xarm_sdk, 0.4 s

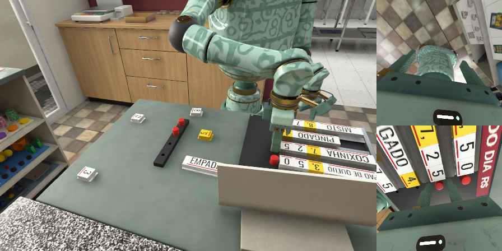R 536 -305 895, 1 -1 -100, 71 -70 1, 38. L 345 44 734, 0 0 -100, 0 -100 0, 110. Base. Camera 880 -706 1312, -75 31 -58, 42 91 -6
right.set_servo_cartesian([535.5, -305.3, 894.8, 179.4, -0.1, 45.4])
right.set_gripper_position(292)
left.set_servo_cartesian([345.3, 44.1, 733.5, -180.0, 0.1, 0.0])
left.set_gripper_position(850)
base.move(0.0, 0.0, 0.0)

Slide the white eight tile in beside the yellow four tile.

right.set_servo_cartesian([528.7, -307.8, 922.7, 179.4, 0.0, 47.4])
left.set_servo_cartesian([345.3, 44.1, 733.5, -180.0, 0.0, 0.0])
base.move(0.1, 0.1, 0.0)
